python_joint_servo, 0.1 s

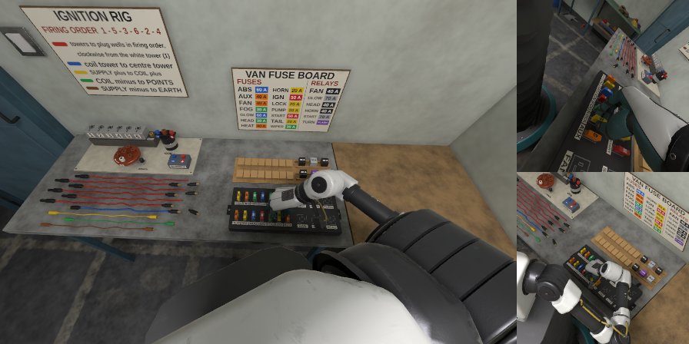R joints -21 44 108 -107 59 120, 276 -216 61, 0 2 -100, 49 87 2, 4, tips 15 38 124, 24 56 126, 6 57 125, -10 42 56, -22 42 51. Torso joints 448. Base. Head -25 55. Camera 54 -35 720, 52 -24 -82, -42 -91 0
arm.servo_j([-0.372, 0.768, 1.878, -1.859, 1.033, 2.098])
arm.gripper.move(0.004)
arm.move_thumb(0.015, 0.038, 0.124)
arm.move_index(0.024, 0.056, 0.126)
arm.move_middle(0.006, 0.057, 0.125)
arm.move_ring(-0.010, 0.042, 0.056)
arm.move_little(-0.022, 0.042, 0.051)
torso.move(0.448)
base.move(0.000, 0.000, 0.000)
head.move(-0.437, 0.961)

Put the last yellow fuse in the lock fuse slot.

arm.servo_j([-0.372, 0.767, 1.877, -1.861, 1.034, 2.098])
arm.gripper.move(0.006)
arm.move_thumb(0.015, 0.036, 0.124)
arm.move_index(0.024, 0.058, 0.126)
arm.move_middle(0.006, 0.059, 0.125)
arm.move_little(-0.021, 0.041, 0.051)
